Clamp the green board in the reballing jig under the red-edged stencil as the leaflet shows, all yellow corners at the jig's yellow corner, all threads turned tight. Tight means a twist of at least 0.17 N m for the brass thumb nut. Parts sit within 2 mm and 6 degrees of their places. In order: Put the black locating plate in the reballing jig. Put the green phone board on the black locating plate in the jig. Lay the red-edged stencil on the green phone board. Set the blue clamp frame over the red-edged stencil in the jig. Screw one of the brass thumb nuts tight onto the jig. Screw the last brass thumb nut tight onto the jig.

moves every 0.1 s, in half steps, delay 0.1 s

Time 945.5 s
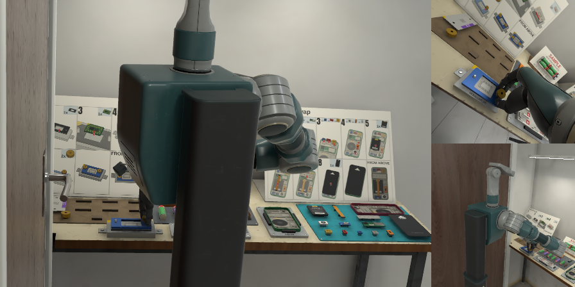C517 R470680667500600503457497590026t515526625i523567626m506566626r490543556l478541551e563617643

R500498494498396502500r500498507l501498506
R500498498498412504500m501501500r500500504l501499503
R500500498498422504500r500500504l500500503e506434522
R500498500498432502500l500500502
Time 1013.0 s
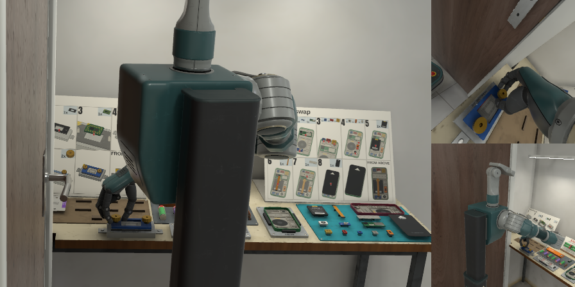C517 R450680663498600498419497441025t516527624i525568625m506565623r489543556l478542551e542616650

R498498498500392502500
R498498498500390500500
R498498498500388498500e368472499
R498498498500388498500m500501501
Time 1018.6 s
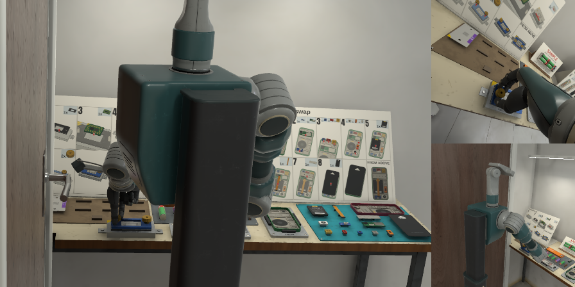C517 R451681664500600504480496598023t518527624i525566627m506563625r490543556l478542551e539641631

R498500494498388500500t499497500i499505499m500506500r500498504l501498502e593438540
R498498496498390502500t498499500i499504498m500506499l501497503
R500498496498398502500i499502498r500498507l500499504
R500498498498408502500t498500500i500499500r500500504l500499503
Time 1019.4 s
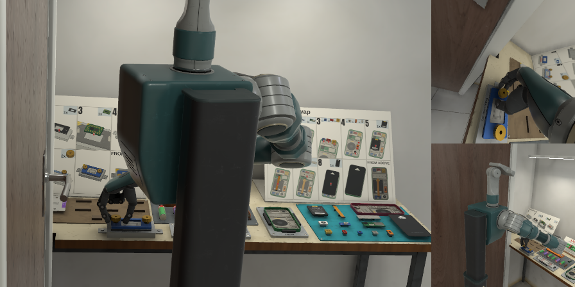C517 R451681663497600500400497497030t515525624i524569625m506569625r490541564l478539557e554616647

R498498500498420500500l501500502
R496496498500414500500r500499501
R496496498500406502500
R496498498498396502500l500500501
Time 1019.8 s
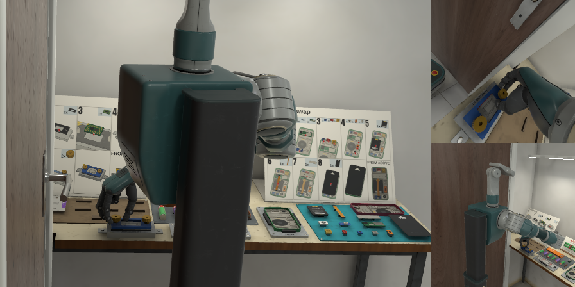C517 R450680664497600498421497438029t515525624i524569625m506569626r490540566l479539559e542616650

R496498498498390500500
R496498498500388498500e372476505
R498498496502388498500e370464501
R498498498502390498500
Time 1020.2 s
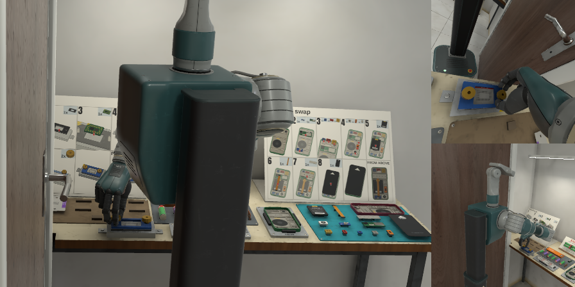C517 R450681663499600496491496400029t515525624i524569625m506569626r490540566l479539560e516612652

R500498498500390498500
R500498498500388498500e403476476
R500496498502388498500
R500498498504388498500
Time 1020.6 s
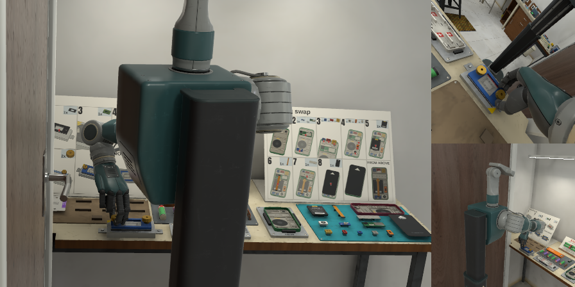C517 R450680663501600496567497425029t515525624i524569625m506569626r490540566l479539560e498607648

R500498498502412498500
R500498498502456498500
R500500498502488498500
hold
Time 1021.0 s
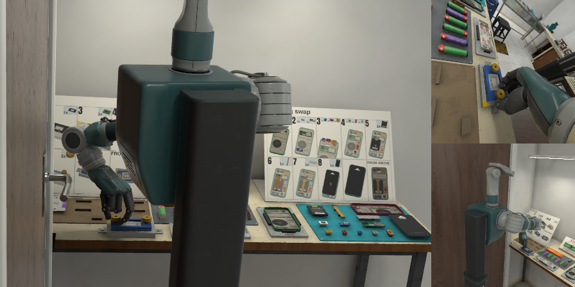C517 R450680663503600498591497458029t515525624i524569625m506569626r490540566l479539560e495605647

R500500498
R500498498t500505500i500494500m500494500
hold
Ri500494500m500494500
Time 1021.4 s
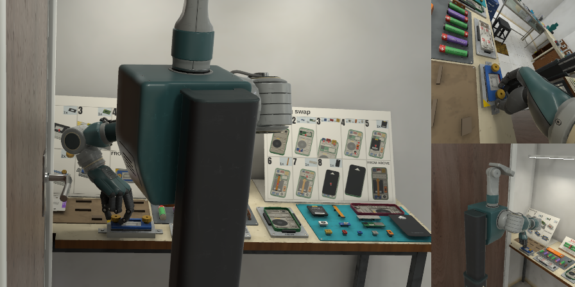C517 R450680663503600498590496457023t515527625i524565626m506564626r490540566l479539560e495605647

R500498498500502500500t500499500i500494500m500494500
Ri500494500m500494500
Rt500501499i499498499m500499499
R500500498502526500500t501512497i498495498m500497497r500500499l500500499
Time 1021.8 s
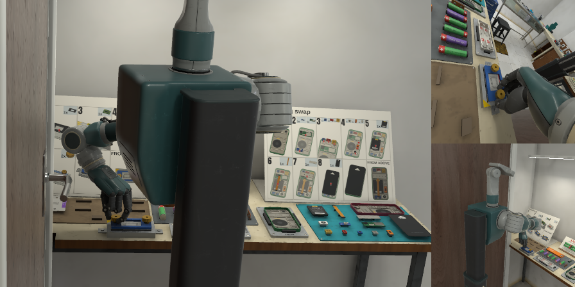C517 R450680663503600498590496457020t515526625i524561626m506560626r490540566l479539560e495605647

R500500498502568500500t502521494i498492497m500493496r500500497l501500497e506508500
R500500498500596500500t503526492i498488496m500489496
R502500498500606500500t504523493i498489496m500491496r500500497l501501497
R504500498500610500500t505523492i498487495m499490495r500500497l501501497
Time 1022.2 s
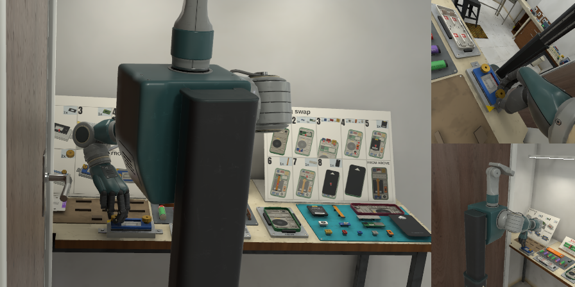C517 R449680663502600497548496412016t513529624i524561625m507559625r490540563l479539556e500608648

R504500498502610500500t505524492e595518524
R506500498502608500500t506524492i498488496m499491496r500500497l500500498
R506500496500608502500l500500498
R506500496500610502500r500501497l500500498e624518503
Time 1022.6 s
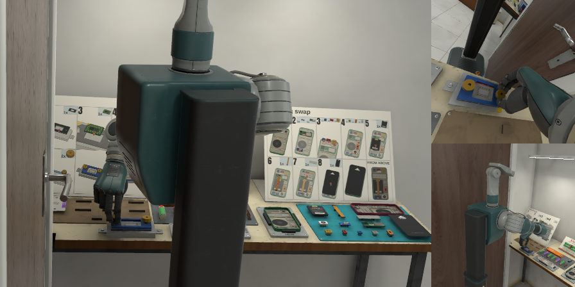C517 R449680664499600497470497405016t512529624i524560625m506559625r490540560l479540553e522613652

R506500494500610500500
R506502494500606500500
R506502494500598500500t508524492r500501498l500501499
R506502492500590500500e574486492
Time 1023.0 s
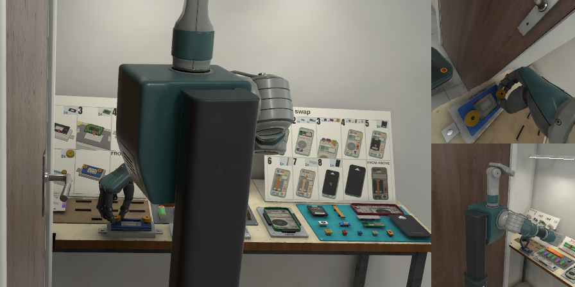C517 R449680664498600499412497453016t512530624i524561626m505560625r490541557l479540552e545614651

R506502492500584500500e558488493
R506502490500578500500t509522492i497486495m500488495r499502499l500501499e546518479
R504502488500574500500e535556459
R504502488500578500500e521570454
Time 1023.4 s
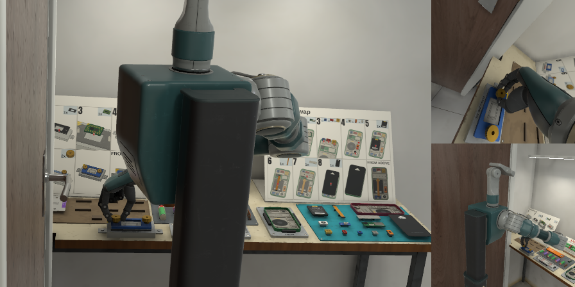C517 R450680664497600500401497510016t513531624i524562626m506561625r490543556l478542551e555617646

R502502488502582498500e507566456
R500502488502590498500
R500502488502600498500t506520493i497483494
R500500488502600500500
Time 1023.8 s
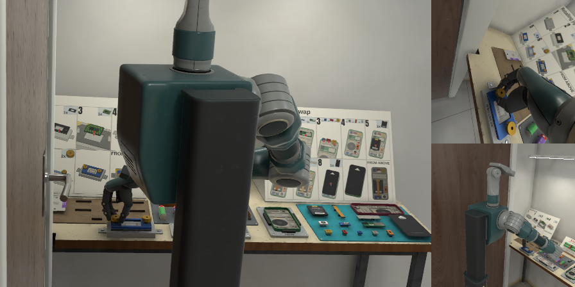C517 R450680664498600502428497570016t516532624i525564626m506560625r490543556l478542551e553632637

R498500490502590500500e435556465
R498500490500584498500e427542474
R496500492500582498500
R496500492500580498500
